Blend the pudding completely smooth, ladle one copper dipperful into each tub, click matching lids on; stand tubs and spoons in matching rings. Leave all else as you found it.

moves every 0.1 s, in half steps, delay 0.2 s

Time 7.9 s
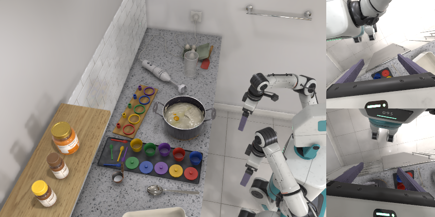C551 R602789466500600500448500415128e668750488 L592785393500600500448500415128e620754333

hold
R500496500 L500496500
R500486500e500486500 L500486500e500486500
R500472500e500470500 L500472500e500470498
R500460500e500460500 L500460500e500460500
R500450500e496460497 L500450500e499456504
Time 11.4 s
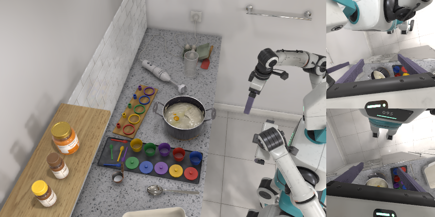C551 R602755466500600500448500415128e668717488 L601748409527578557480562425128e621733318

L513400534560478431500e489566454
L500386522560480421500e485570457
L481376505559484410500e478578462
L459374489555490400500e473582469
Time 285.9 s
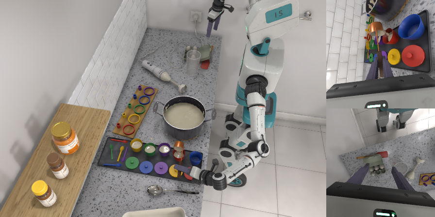C551 R578786642494600504442500418085e641737683 L516835424433549556564577510015e617812437

L502512498515498496500
hold
L500500500502498498500
L500500500502500500500
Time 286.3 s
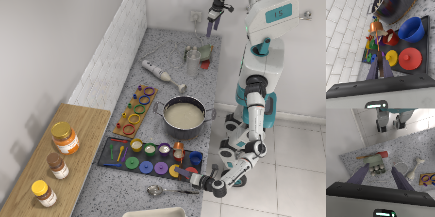C551 R578786642494600504442500418085e641737683 L517838424433544560565573520015e614812437

Le502492498
hold
hold
L502500502502500498500
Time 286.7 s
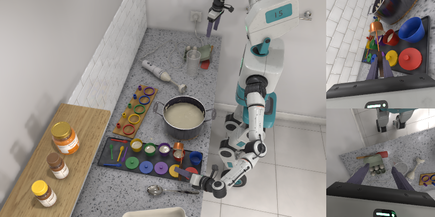C551 R578786642494600504442500418085e641737683 L517838424433543560565573521015e615811437

L502504502506498499500
L502506500508498499500
L502506500508498499500
L502506500511498498500
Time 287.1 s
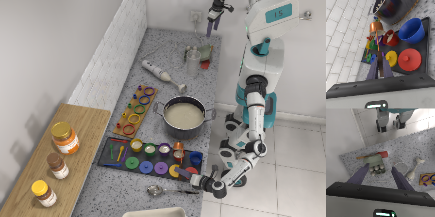C551 R578786642494600504442500418085e641737683 L517839424432542561566571524015e615812437

L502508500512498498500
L502508502511500498500
L502508502509500497500
L502506500509498497500
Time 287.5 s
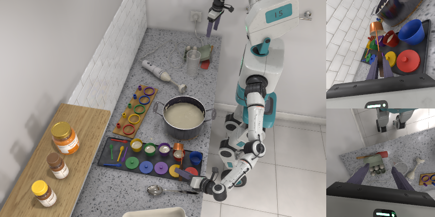C551 R578786642494600504442500418085e641737683 L517840424432538563566568530015e613812437

L502504500506498499500
hold
L500502500502500500500
hold
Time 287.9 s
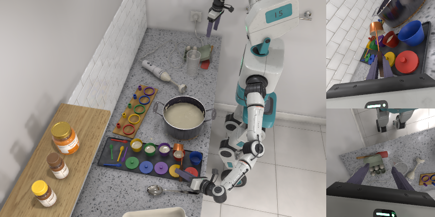C551 R578786642494600504442500418085e641737683 L518841424432536564567566534015e612813438

L500498500502500500500
hold
hold
L500496502496500499500
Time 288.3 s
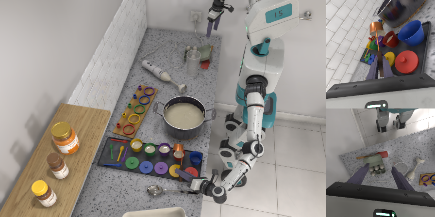C551 R578786642494600504442500418085e641737683 L517842424432535564567566534015e612813438

L498492502489502502500
L498484502483504505500
L496476501475504506500
L496472501468504507500
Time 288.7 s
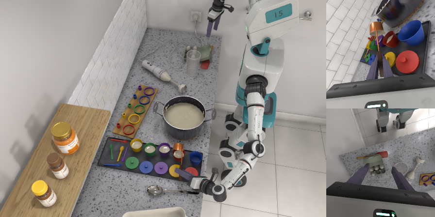C551 R578786642494600504442500418085e641737683 L517840424432539563566570528015e614813437

L496468501466506509500
L495468503466506509500
L495468505466506509500
L498466510466506511500
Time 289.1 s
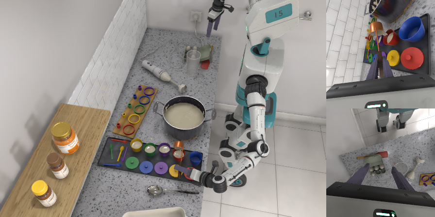C551 R578786642494600504442500418085e641737683 L516833425432550554563578506015e619811436

L502464514466506513500
L503466517466506513500e528502501
L503466519467506513500e524500500
L501464518467506513500e520500501
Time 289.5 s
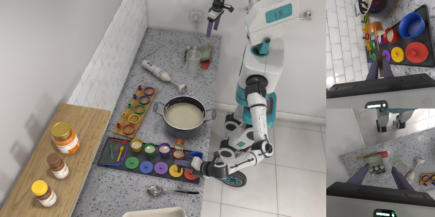C551 R578786642494600504442500418085e641737683 L516826427430557542555581482015e624812436

L501462520467506513500
L503464521466506511500
L503464519466506511500
L503462521467508513500
